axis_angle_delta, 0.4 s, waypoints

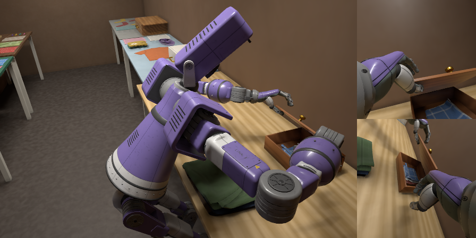R 474 -270 158, 14 0 -99, 56 82 8, 28, tips 15 25 124, 21 68 125, 4 69 125, -12 69 122. L 578 53 217, 52 -57 -63, -79 -5 -61, 40, tips 15 -20 125, 21 -74 125, 4 -74 125, -13 -75 121. Base. Camera -191 -893 820, 23 84 -49, 95 -29 -5

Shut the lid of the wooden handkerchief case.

right position: 0.0 0.0 0.0; gripper: 2.8; thumb: 0.0 0.0 0.0; index: 0.0 0.0 0.0; middle: 0.0 0.1 0.0; ring: 0.0 0.0 0.0
left position: -2.7 -0.5 -1.2; rotation: 0.77 -0.51 -0.39 10.2; gripper: 3.9; thumb: 0.0 -0.1 0.0; index: 0.0 0.0 0.0; middle: 0.0 0.0 0.0; ring: 0.0 0.0 0.0
base: 0.0 0.0 0.0
